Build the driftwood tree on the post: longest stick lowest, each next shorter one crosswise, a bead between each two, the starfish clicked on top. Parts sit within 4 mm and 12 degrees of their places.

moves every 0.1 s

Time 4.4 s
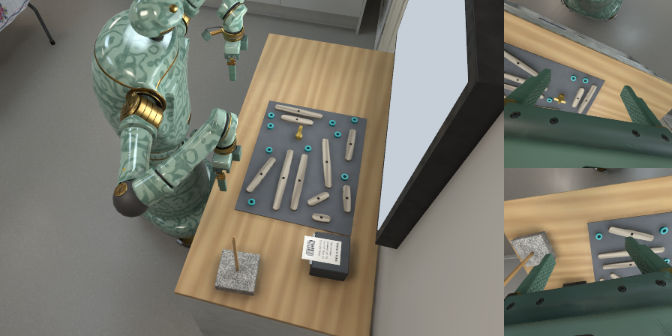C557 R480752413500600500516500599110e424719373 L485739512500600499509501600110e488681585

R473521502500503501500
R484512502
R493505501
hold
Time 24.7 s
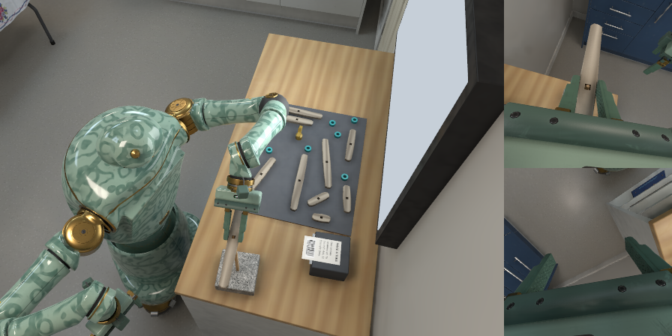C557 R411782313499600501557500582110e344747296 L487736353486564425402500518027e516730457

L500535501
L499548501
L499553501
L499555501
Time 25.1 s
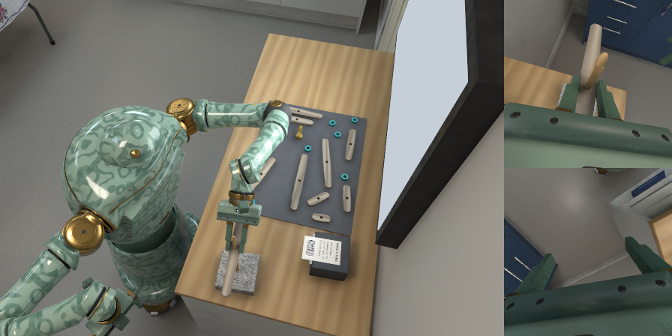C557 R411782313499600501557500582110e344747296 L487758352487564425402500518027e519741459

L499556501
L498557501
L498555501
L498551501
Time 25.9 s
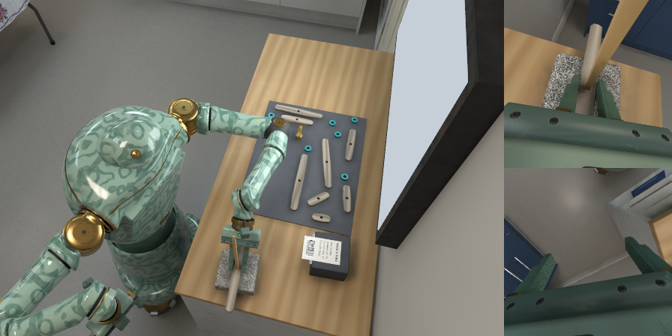C557 R412782313499600501557500582110e344747296 L487794352487564424401501517027e520763462

hold
hold
L499499501500500500500
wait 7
L499499501500500500513
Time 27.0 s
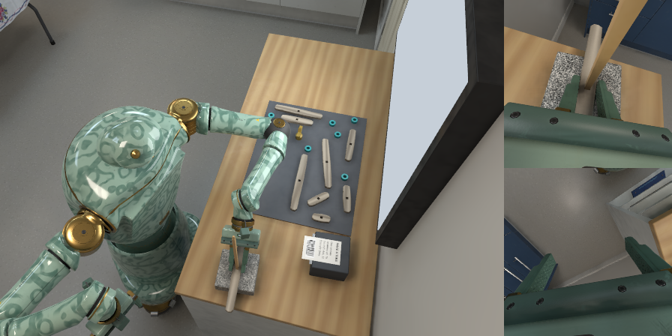C557 R411782313499600501557500582110e344747296 L487795352487564424401501517027e520764462

hold
L500499500
hold
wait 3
L500498502
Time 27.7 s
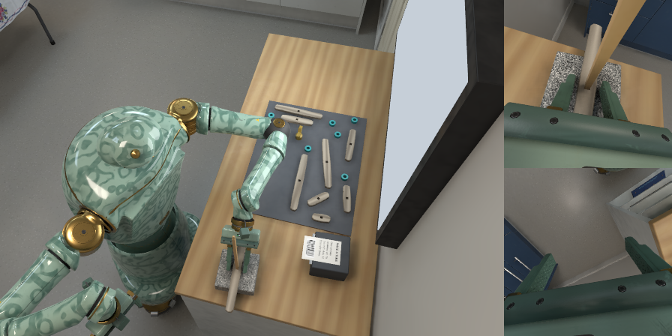C557 R411782313499600501557500582110e344747296 L487795352487564424401501517040e520764462

L501491513501501500500
L504484525
L513481535
L522483540500498500500
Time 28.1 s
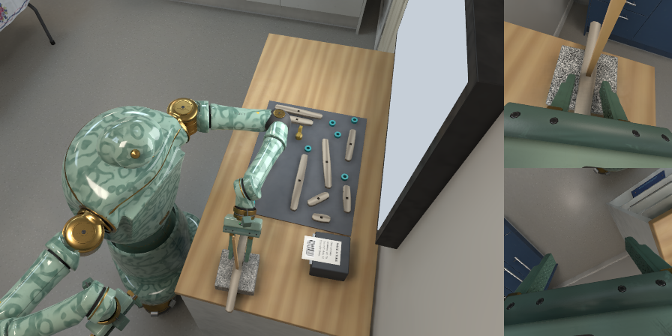C557 R411782313499600501557500582110e344747296 L490790362487564425402501518040e521761472

L532488542500494501500
L538493541500491501500
L542497540501487500500e488494547
L544498539501485500500e486493544
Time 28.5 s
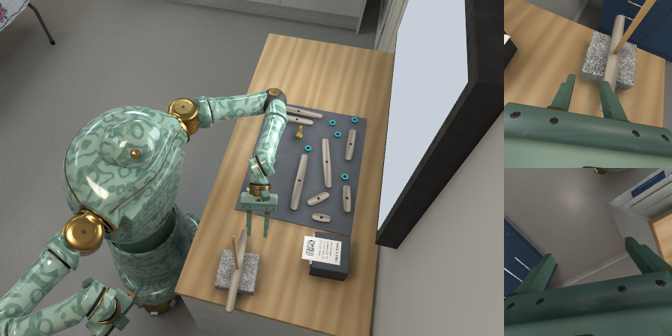C557 R412782313499600501557500582110e344747296 L505786379496564423400500505040e517758493

L544499539500484500500
L545500540500483500500
L544499540501483500500
L542499541501483500500
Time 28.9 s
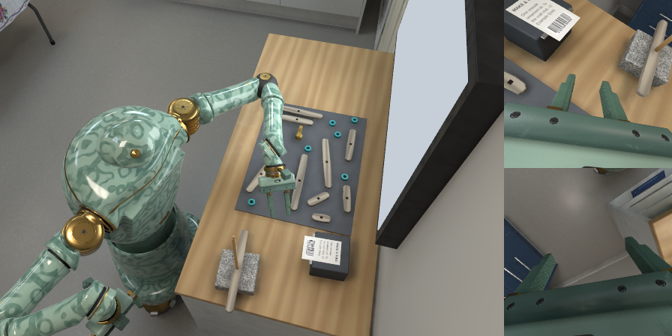C557 R412782313499600501557500582110e344747296 L524786396514564425402500481040e510757509

L542499542500482499500
L541499543500482499500
L540499543501483500500
L540499544501483500500
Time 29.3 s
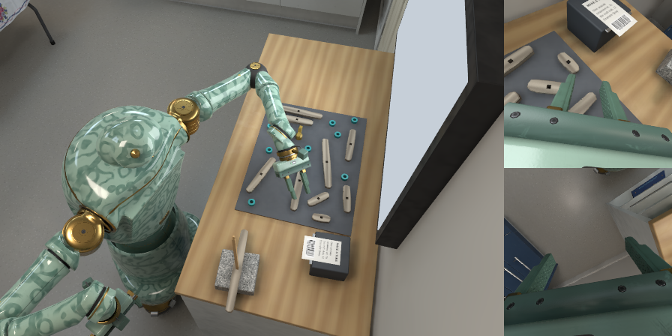C557 R411782313499600501557500582110e344747296 L540785412531564430409500459040e501756521

L539499545500483500500
L538499546500483499500
L537498546501483499500
L536499547501483500500
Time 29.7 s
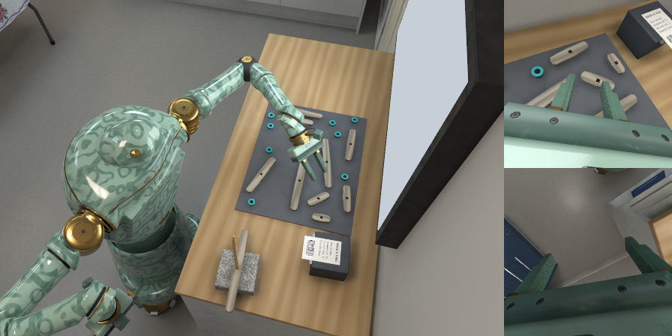C557 R411782313499600501557500582110e344747296 L559785433550564442424500436040e494755528

L535499548500483500500
L535498549500483500500
L534498549501483499500
L532499549501483499500
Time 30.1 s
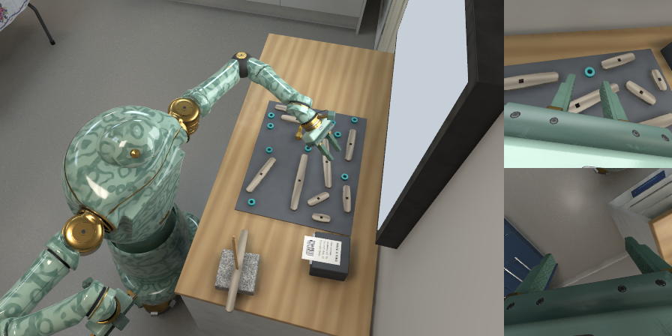C557 R411782313499600501557500582110e344747296 L574785454562564455442500419040e490754531

L530499551500482500500
L529498552500482500500
L528498553501483499500
L527499553501483499500
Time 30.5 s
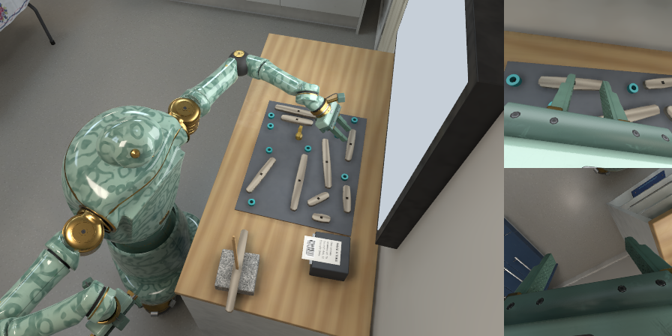C557 R411782313499600501557500582110e344747296 L587784476571564473464500407040e488753533

L526499554500483500500
L525500553500484500500
L523505549501488500500
L519512543501491499500
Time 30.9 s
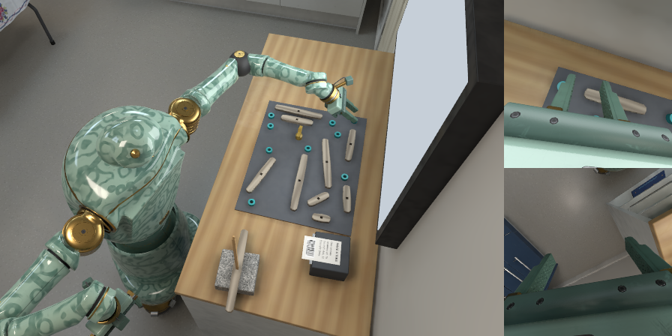C557 R411782313499600501557500582110e344747296 L597785498575565489485500401040e489754532

L512518529
L506520515500498500500
L502513506
hold
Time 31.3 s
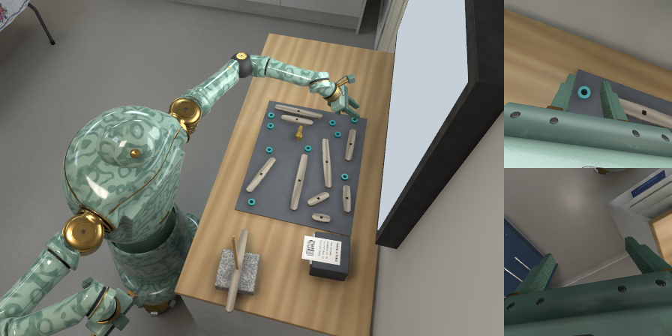C557 R411782313499600501557500582110e344747296 L601792507576565492490500401040e490755532

L500500500
hold
L500502499
L501512499
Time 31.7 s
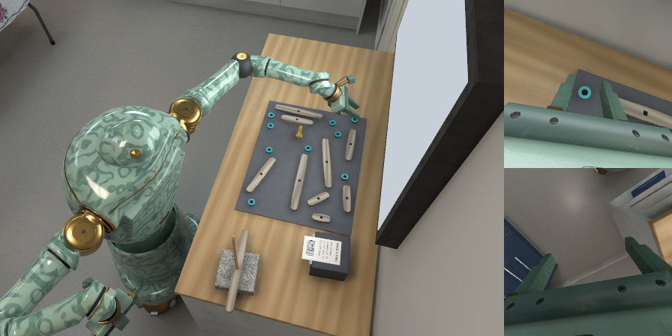C557 R411782313499600501557500582110e344747296 L601793507576565492490500400040e490755532

L502523499
L502526499
L500521500
L499511501
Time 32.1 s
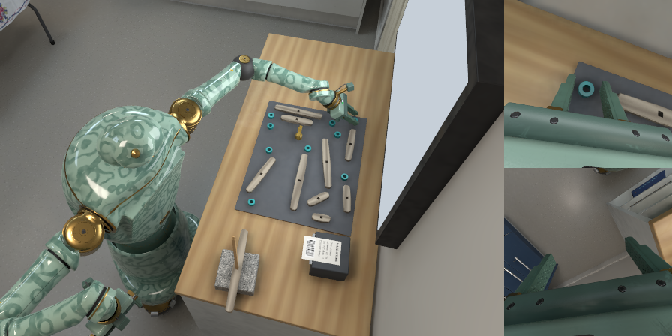C557 R412782313499600501557500582110e344747296 L602803506576565492490500400040e491757530

hold
hold
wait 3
L500499499
hold
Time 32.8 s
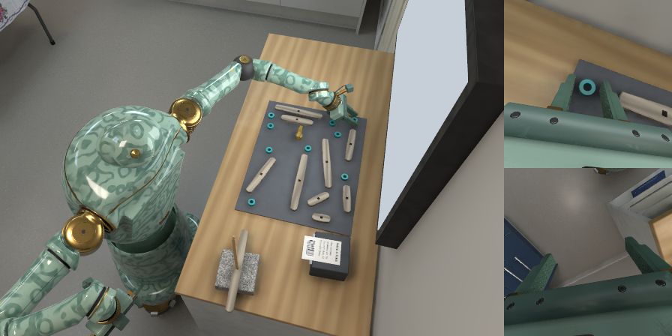C557 R411782313499600501557500582110e344747296 L602803506576565492490500400040e491757530

L499499500
hold
hold
L500499500500500500460
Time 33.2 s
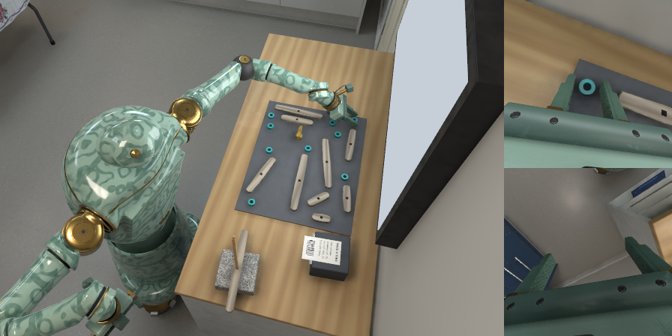C557 R411782313499600501557500582110e344747296 L602803506576565492490500400040e491757530

hold
hold
hold
hold
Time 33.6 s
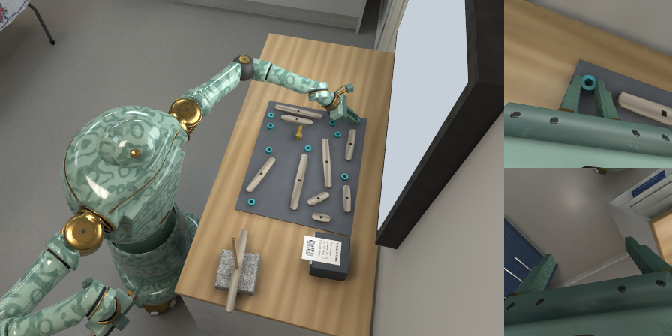C557 R411782313499600501557500582110e344747296 L602803506576565492490500400022e491757530

hold
L500500500500500500515
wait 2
L499499500
hold
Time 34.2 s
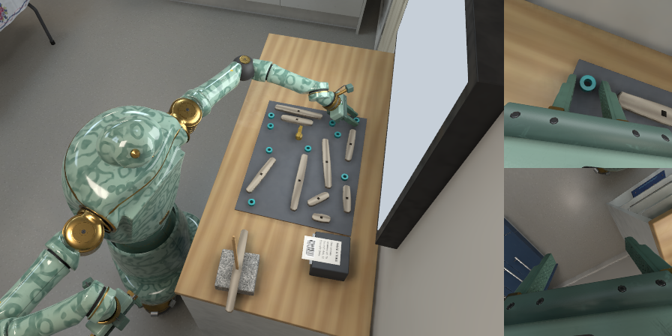C557 R411782313499600501557500582110e344747296 L602803506576565492490500400037e491757530

hold
hold
L500487501
L500475500
L499472500
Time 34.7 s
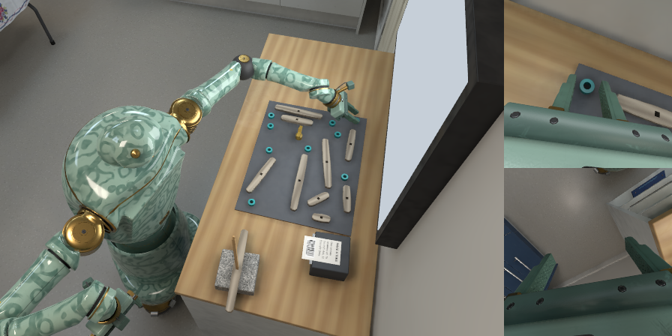C557 R412782313499600501557500582110e344747296 L602798506576565492490500400037e491756531

L500477500
L500486500
hold
hold
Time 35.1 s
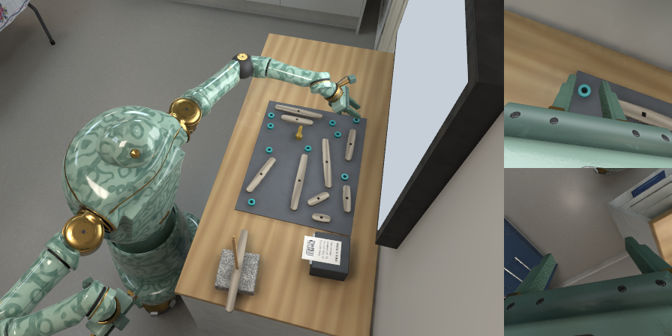C557 R411782313499600501557500582110e344747296 L602792506576565492490500400037e491755531

hold
L503512499
L506525498
L505528499
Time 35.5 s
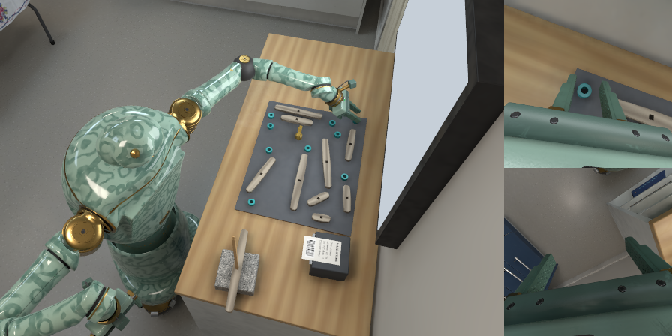C557 R411782313499600501557500582110e344747296 L604799506576565492490500401037e492757530

L501522500
L499511501
hold
hold
hold
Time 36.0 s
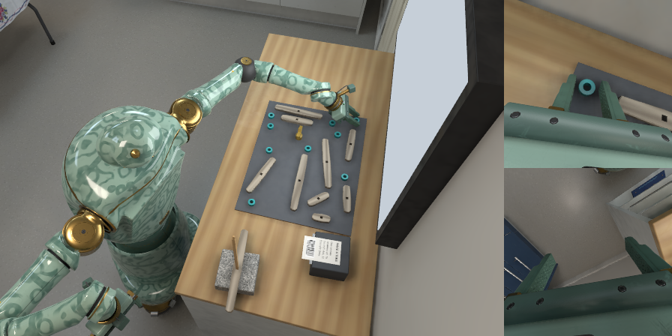C557 R411782313499600501557500582110e344747296 L604803506576565492490500400037e493758529

L500499500500500499463
hold
hold
hold
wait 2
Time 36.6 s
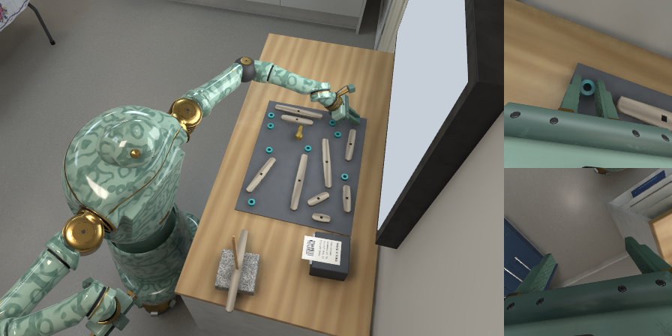C557 R411782313499600501557500582110e344747296 L604803506576564492490500400022e493758529

L497486497
L493471491
L486463481500502500500
L479463472500504501500
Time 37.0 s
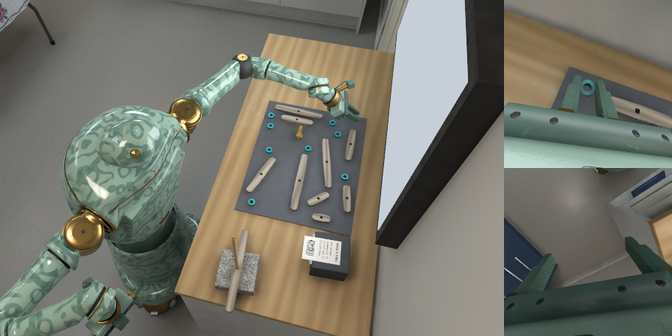C557 R411782313499600501557500582110e344747296 L600792500576564491488500401022e490756531

L473467464500508501500
L469472459500512500500
L467476455500515500500
L466478454499516501500
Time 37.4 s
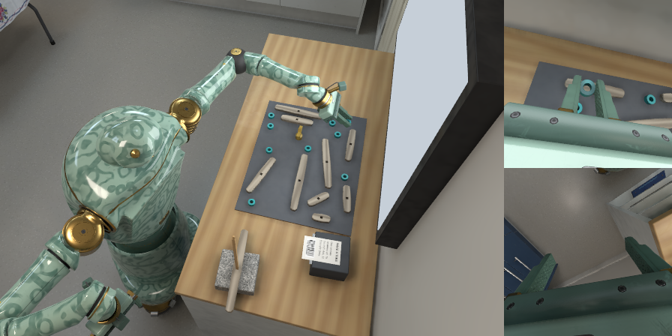C557 R411782313499600501557500582110e344747296 L586780483574564479471501404022e486752534

L466479454499517501500
L466479454500517500500
L466479453500517500500
L466480453499517501500
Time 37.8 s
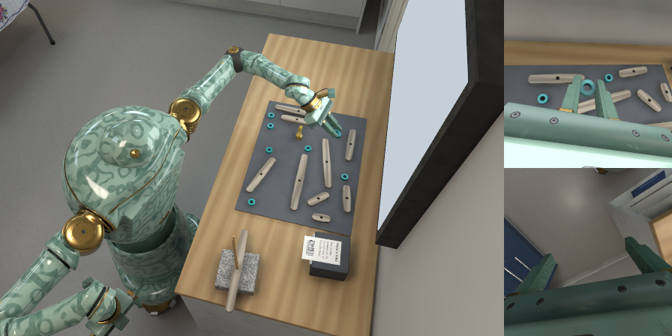C557 R411782313499600501557500582110e344747296 L572771464566564462450501414022e485751535

L466480453499517501500
L465479454499517500500
L465478454500517500500
L465478454500517501500e519500487
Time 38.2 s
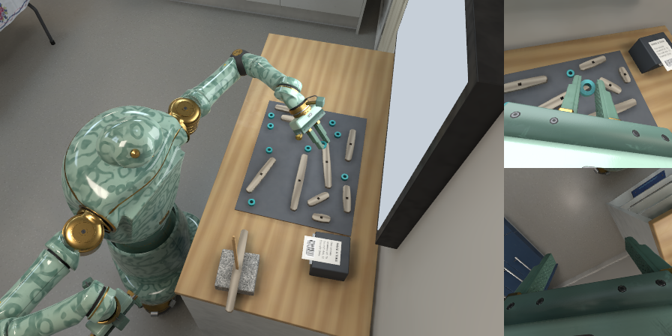C557 R411782313499600501557500582110e344747296 L557762444555564447430501428022e489752532

L466479453499516501500e521499483
L466479454499516500500e522498481
L466480454500517500500
L466479455500517500500
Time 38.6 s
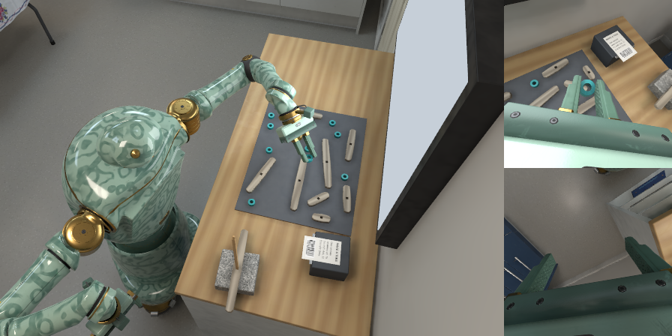C557 R412782313499600501557500582110e344747296 L543754425541565435415501447022e499751523

L465478455499516501500
L465478456499516501500
L466479456500516500500
L466479455500516500500
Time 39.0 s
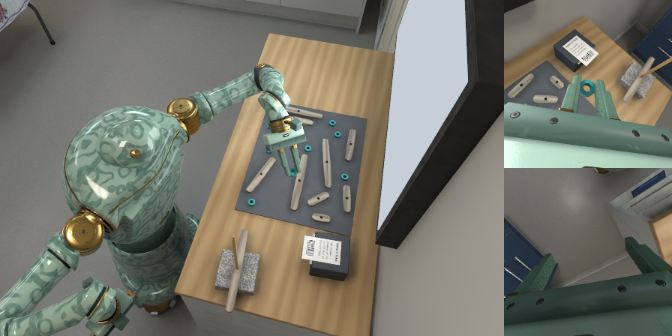C557 R411782313499600501557500582110e344747296 L528745406524565428405500468022e510749509

L466479455499516500500
L466479456499516500500
L466479456499516500500
L466479456499516500500e510484455
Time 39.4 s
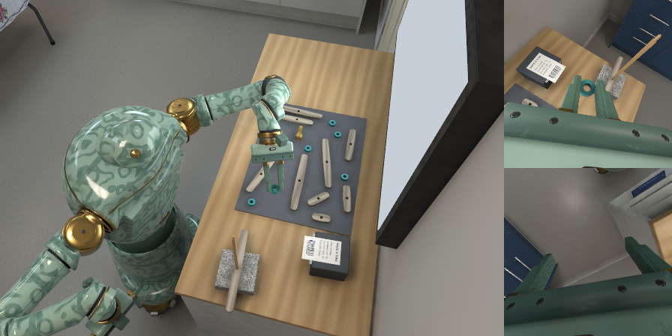C557 R411782313499600501557500582110e344747296 L513736387506565424400500492022e517743490

L466479457499516500500e506482454
L466480457499515500500
L466482456499513500500
L466485456499510500500
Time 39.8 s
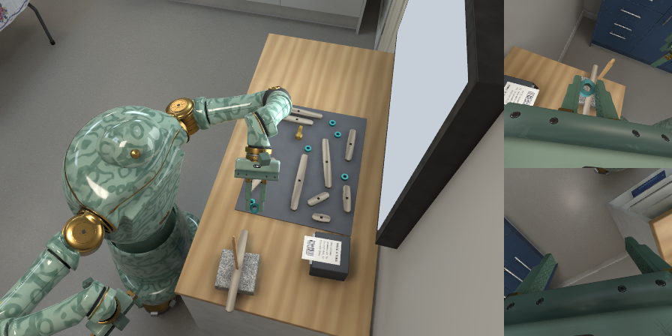C557 R411782313499600501557500582110e344747296 L499728368490565424401500513022e519736469

L468491459499506500500
L471499463499503500500
L479508474
L488512485
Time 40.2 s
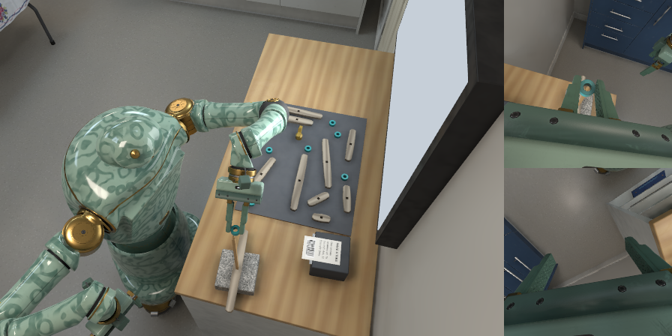C557 R411782313499600501557500582110e344747296 L488729354487565425401500517022e516732454

L495509494
hold
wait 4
L500500501
hold
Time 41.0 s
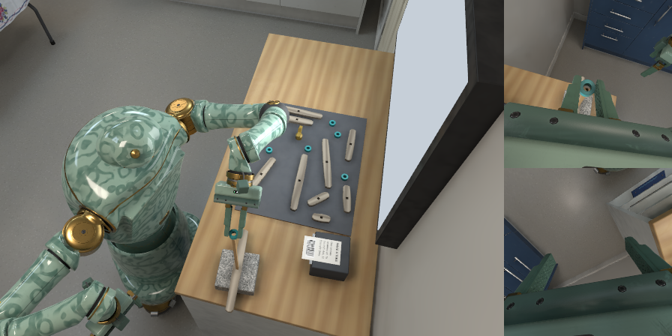C557 R411782313499600501557500582110e344747296 L487731353487564424401500517022e517734452

hold
hold
L499502500
L498504499
L498509499
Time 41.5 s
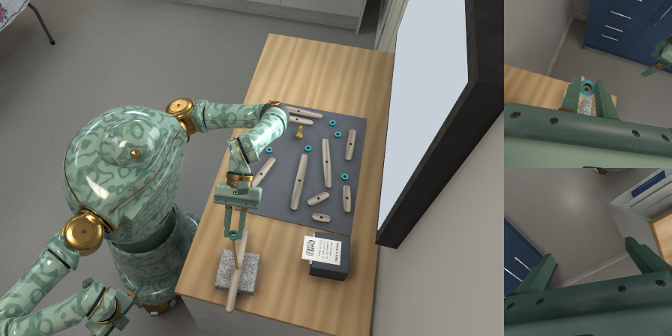C557 R411782313499600501557500582110e344747296 L487732353487564424401500517022e517734452

L498511500
L499508501
L500503501
hold
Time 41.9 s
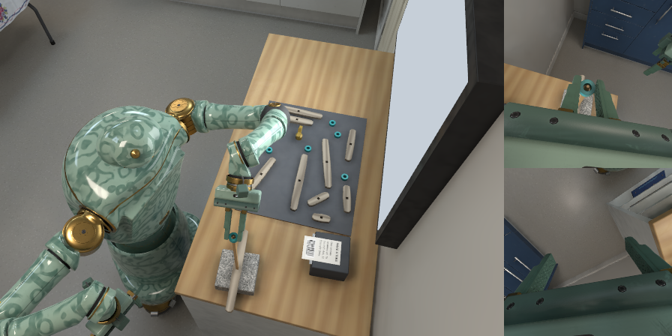C557 R411782313499600501557500582110e344747296 L487736353487564424401500517022e517737453

L499500500
L499501500
L500502500
hold
hold
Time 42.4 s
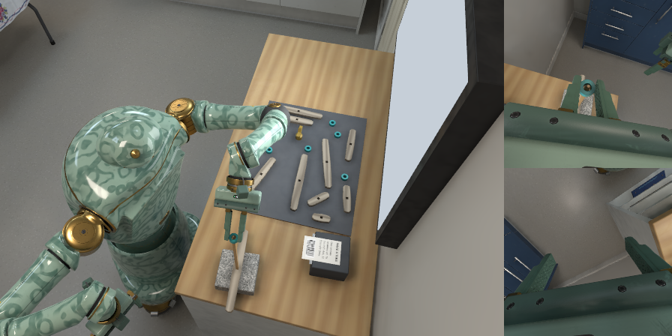C557 R411782313499600501557500582110e344747296 L487736353487564424401500517022e517737453

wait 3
L498499500
hold
hold
L499516501
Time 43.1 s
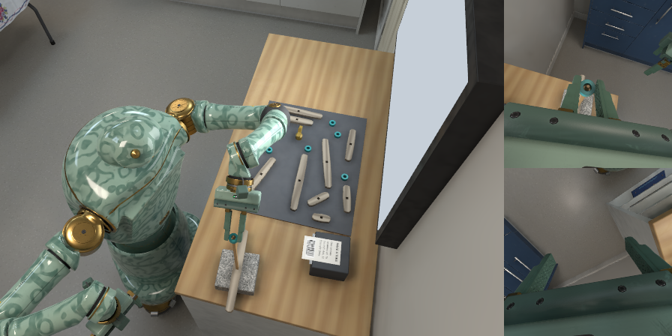C557 R412782313499600501557500582110e344747296 L487737353487564424401500517022e517737453

L499533501
L499546500
L499551501
L498554501
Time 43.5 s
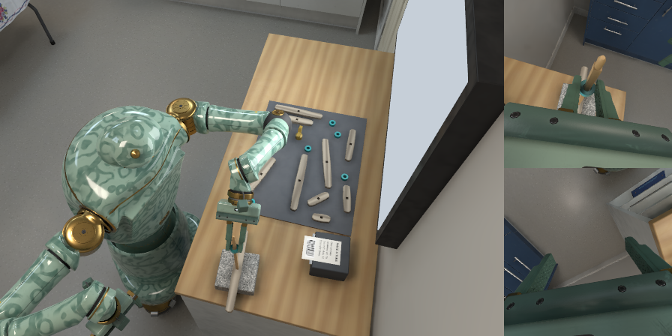C557 R411782313499600501557500582110e344747296 L487757353487564424401500517022e520748455

L498554501
L498554501
L498554501
L498549502
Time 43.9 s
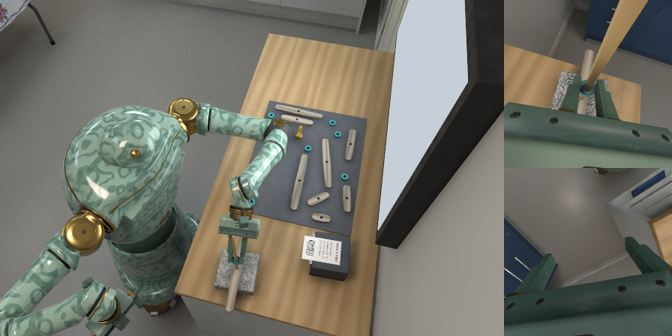C557 R412782313499600501557500582110e344747296 L487779352488564424401501516023e520762459

L498543502
L498533502
L498523502
L498512501
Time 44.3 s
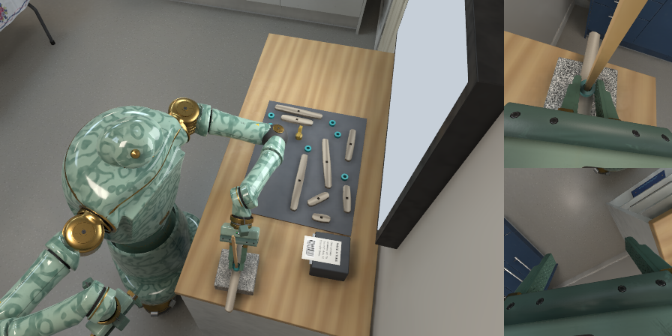C557 R411782313499600501557500582110e344747296 L487792352488564424401501516022e518772461

hold
hold
L499499500500500500500
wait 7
L499499500500500500518
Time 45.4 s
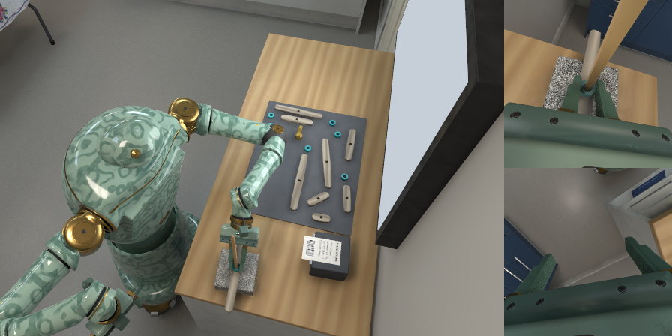C557 R412782313499600501557500582110e344747296 L487792352488564424401500516025e518772461

hold
L500499500
hold
hold
L500498503
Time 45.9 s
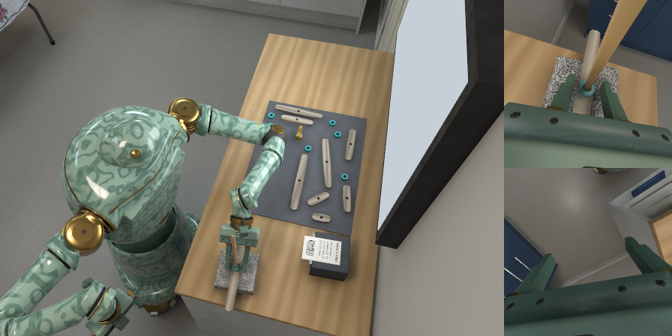C557 R411782313499600501557500582110e344747296 L487792352488564424401500516040e518772461

L502491513501501500500
L505484525
L511480536
L517482544501500500500
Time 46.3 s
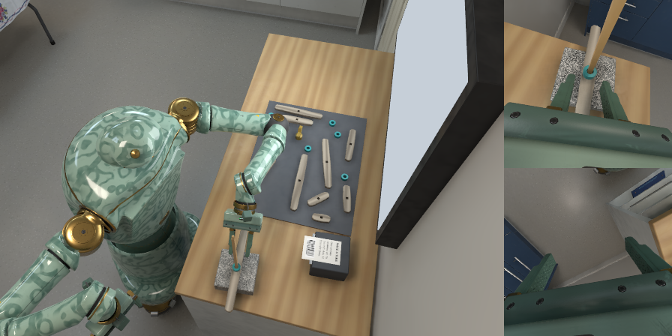C557 R411782313499600501557500582110e344747296 L490786364487564424401500517040e519769470

L524488547503501500500
L529494548505502500500
L532498548505502499500
L533499548505501499500
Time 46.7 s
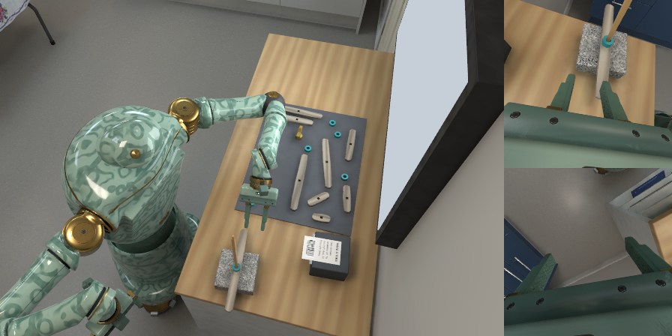C557 R411782313499600501557500582110e344747296 L503783384487569429402500519040e517764491

L533500547505501499500
L534500547505501499500
L534500548506502499500
L534500548506502499500
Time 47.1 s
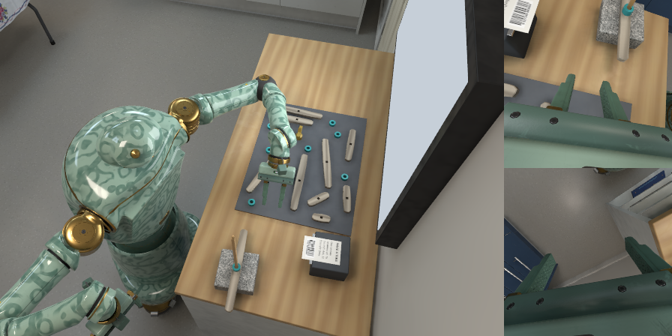C557 R411782313499600501557500582110e344747296 L517783405486574434402500521040e510761508

L534500548505501499500
L534501548505501499500
L534501548506501499500
L533501547506501499500
